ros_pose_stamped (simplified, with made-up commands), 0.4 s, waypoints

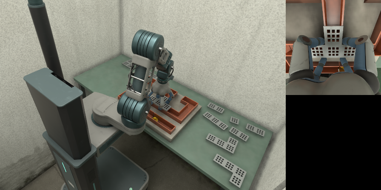R 362 -123 71, 0 0 -100, -74 -68 0, 74, tips 0 -48 157, 48 0 157, 0 46 157, -46 0 157. Base. Camera -384 -527 857, 61 43 -66, 62 -78 6
pose: {position: {x: 0.3623, y: -0.1226, z: 0.0709}, orientation: {x: -0.915, y: 0.403, z: -0.001, w: 0.000}}
gripper: {position: 0.0743}
thumb: {thumb_x: 0.0000, thumb_y: -0.0476, thumb_z: 0.1566}
index: {index_x: 0.0483, index_y: 0.0000, index_z: 0.1569}
middle: {middle_x: 0.0000, middle_y: 0.0457, middle_z: 0.1568}
ring: {ring_x: -0.0462, ring_y: 0.0000, ring_z: 0.1566}
base: {forward: 0.0000, left: 0.0000, turn_left: 0.000}

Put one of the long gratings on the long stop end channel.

pose: {position: {x: 0.3622, y: -0.1227, z: 0.0726}, orientation: {x: -0.915, y: 0.403, z: -0.001, w: 0.000}}
gripper: {position: 0.0867}
thumb: {thumb_x: 0.0000, thumb_y: -0.0524, thumb_z: 0.1576}
index: {index_x: 0.0521, index_y: 0.0000, index_z: 0.1579}
middle: {middle_x: 0.0000, middle_y: 0.0527, middle_z: 0.1578}
ring: {ring_x: -0.0521, ring_y: 0.0000, ring_z: 0.1576}
base: {forward: 0.0002, left: 0.0000, turn_left: 0.000}
